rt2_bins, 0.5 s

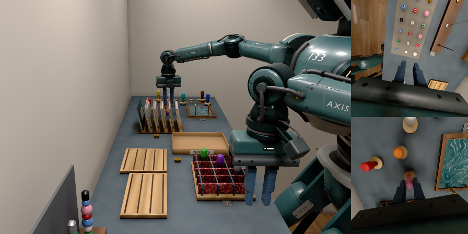R 493 -581 63, -2 0 -100, -98 -19 2, 19. L 331 363 152, 1 0 -100, 100 1 1, 20. Base. Camera 495 853 466, -2 -95 -32, -100 2 2

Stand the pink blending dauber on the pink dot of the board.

0 121 157 206 128 128 128 226 128 128 128 128 128 128 208 128 128 128
